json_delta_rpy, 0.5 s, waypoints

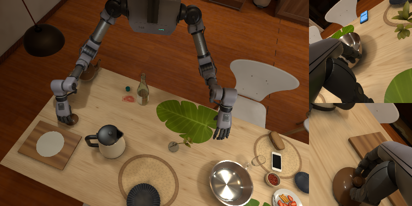R 559 -460 42, 0 0 -100, 98 22 0, 30, tips 15 25 124, 23 70 125, 5 71 125, -13 71 122, -33 73 110. L 593 424 175, 0 0 -100, -100 0 0, 96, tips 15 12 123, 26 -105 124, 5 -106 125, -16 -106 122, -40 -102 103. Base. Camera 1092 48 1250, -50 1 -87, -9 99 6

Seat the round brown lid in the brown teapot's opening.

{"right": {"position": {"x": -0.8, "y": -0.7, "z": -5.0}, "rotation": {"roll": 0.2, "pitch": -0.3, "yaw": 0.8}, "grip": 0.31, "thumb": {"thumb_x": 0.0, "thumb_y": -0.6, "thumb_z": 0.8}, "index": {"index_x": 0.0, "index_y": -1.6, "index_z": 0.0}, "middle": {"middle_x": 0.0, "middle_y": -1.9, "middle_z": 0.0}, "ring": {"ring_x": 0.0, "ring_y": -2.1, "ring_z": 0.0}, "little": {"little_x": -0.2, "little_y": -1.2, "little_z": 0.0}}, "left": {"position": {"x": 0.0, "y": 0.2, "z": 0.0}, "rotation": {"roll": 0.0, "pitch": -0.1, "yaw": 0.0}}, "base": {"forward": -0.1, "left": 0.0, "turn_left": 0.0}}
